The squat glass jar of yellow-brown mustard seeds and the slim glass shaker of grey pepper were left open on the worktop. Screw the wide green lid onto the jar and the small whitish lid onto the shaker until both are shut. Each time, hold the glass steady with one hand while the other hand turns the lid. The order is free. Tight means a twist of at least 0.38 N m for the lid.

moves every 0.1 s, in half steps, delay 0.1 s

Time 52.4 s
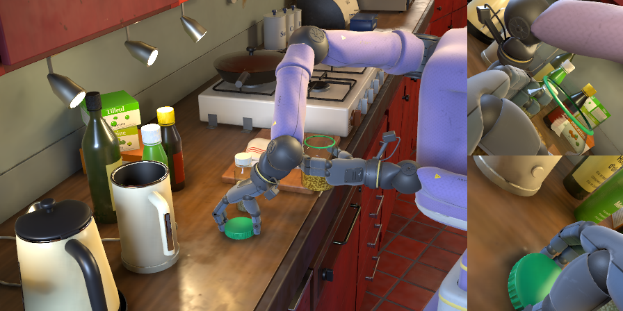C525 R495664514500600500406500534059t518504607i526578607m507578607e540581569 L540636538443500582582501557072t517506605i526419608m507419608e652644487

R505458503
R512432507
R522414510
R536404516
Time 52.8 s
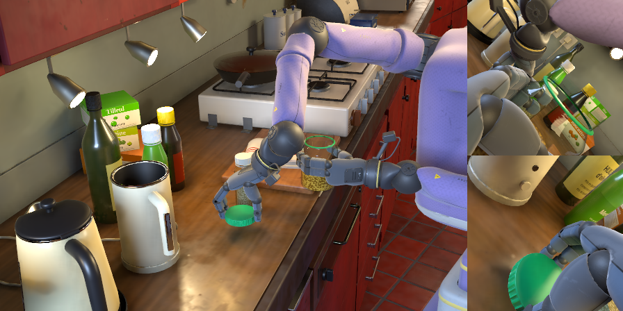C525 R497654515500600500406500534059t518504606i526578607m507578607e540577571 L540636538443500582582501557072t517506605i526419608m507419608e652644487

R544404520500494500500
R544418520500470500500
R537436518500446500500
R529450514500426500500
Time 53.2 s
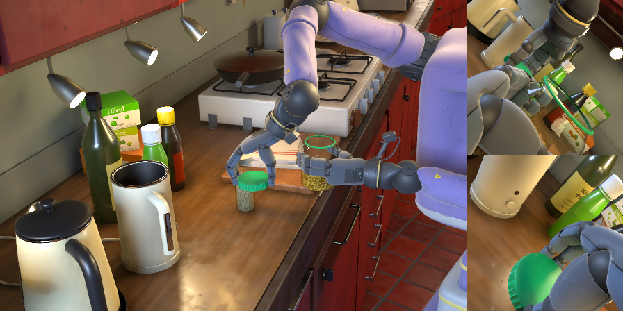C525 R505636519499600500402499519059t518504606i526578607m507578607e542565583 L540636537443500582582501557072t517506605i526419608m507419608e652644487

R524460510500418500500
R521466508500414500500
R519470507500414500500
R517472508500418500500
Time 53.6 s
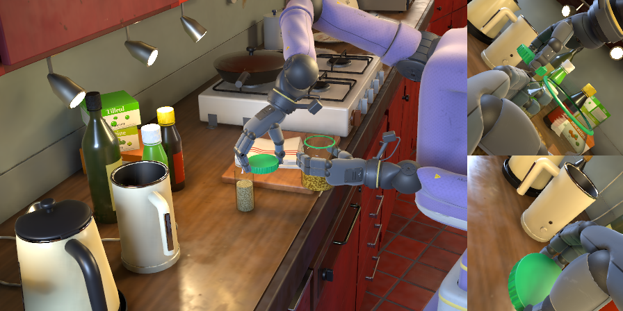C525 R509629521500600500408500460059t518504606i526578607m507578607e542565602 L540636538443500582582501557072t517506605i526419608m507419608e652644487

R514472506501422502500e496536551
R514474506499426502500
R514478506498430501500
R514478504501430502500
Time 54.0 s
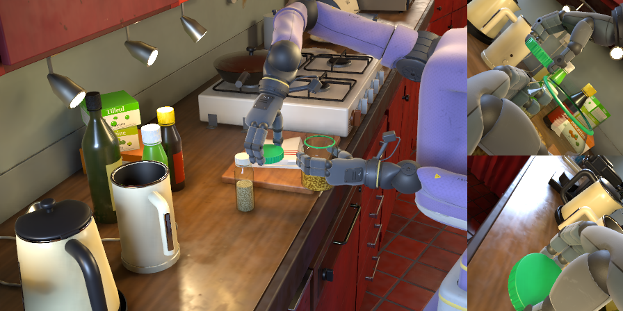C525 R512624522500600499444499417059t518504606i526578607m507578607e541572614 L540636538443500582582501557072t517506605i526419608m507419608e652644487

R512480505501430502500e492526500
R514480506501432502500e489526493
R515480508501428502500
R517480508501422502500
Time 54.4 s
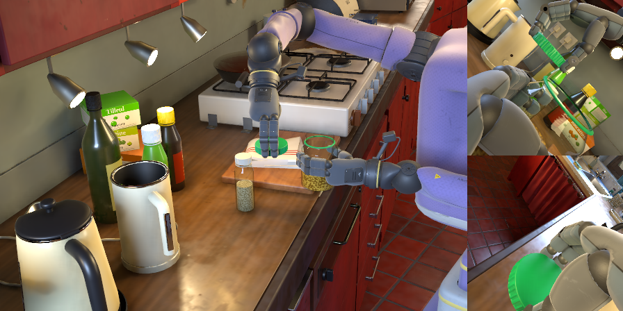C525 R514620523500600500492500400059t518504606i526578607m507578607e540577616 L540636537443500582582501557072t517506605i526419608m507419608e652644487

R519480509501416502500
R521482508500414500500
R521482508500414500500
R524482510501412502500
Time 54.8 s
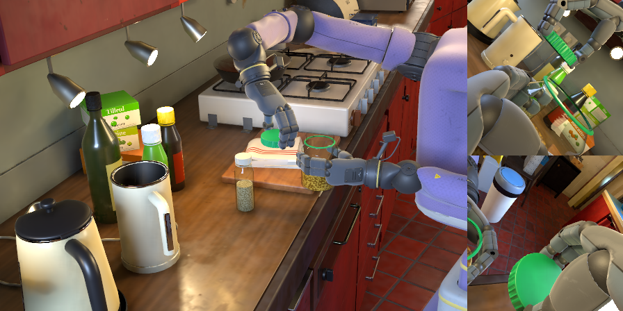C525 R517617525500600500552500414059t518504606i526578607m507578607e538578609 L540636538443500582582501557072t517506605i526419608m507419608e652644487

R524484510501412502500
R524486512501412502500
R526488511501414502500
R527488513501414502500
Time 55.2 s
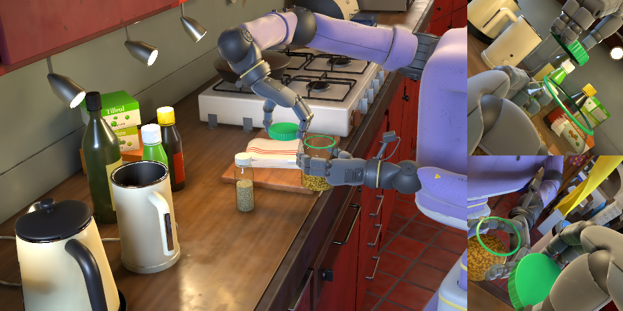C525 R522614527500600500593500464059t518504606i526578607m507578607e537576596 L540636537443500582582501557072t517506605i526419608m507419608e652644487

R527492513500414500500e508484443
R527494513500414500500e512476450
R531494514501414502500e515470460
R534494515501414502500e519460467
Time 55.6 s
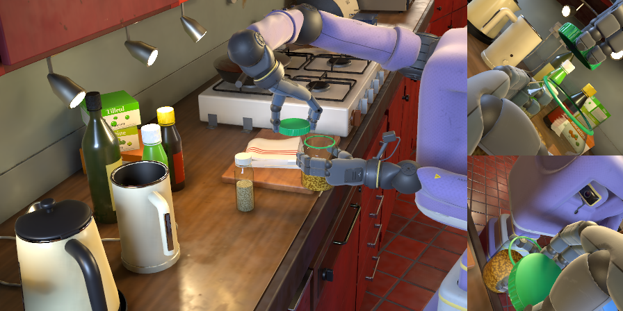C525 R527613530500600499596500527059t518504606i526578607m507578607e538572585 L540636537443500582582501557072t517506605i526419608m507419608e652644488

R534496517501414502500e524452474
R535498519500412500500e526450482
R537502518500418500500e520464496
R539502518500424500500t500540492e509482503
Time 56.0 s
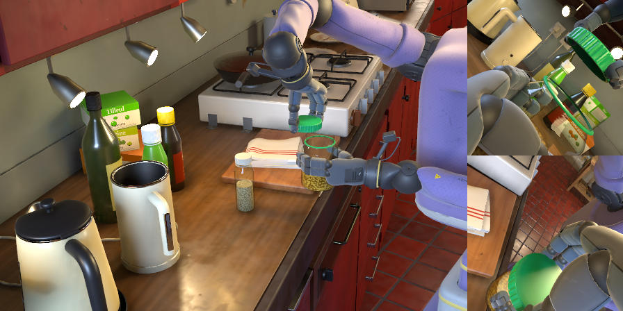C525 R534613533500600500561500579059t518504606i526578607m507578607e543563581 L540636537443500582582501557072t517506605i526419608m507419608e652644488

R536510516500446500500
R529518512500476500500
R519516509
hold
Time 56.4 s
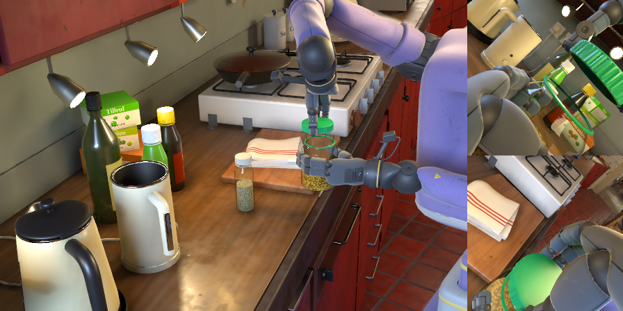C525 R540616536500600499533501594059t517504606i526578607m507578607e544560583 L540636538443500582582501557072t517506605i526419608m507419608e652644487

hold
hold
R506500500
R508504500
R508508500
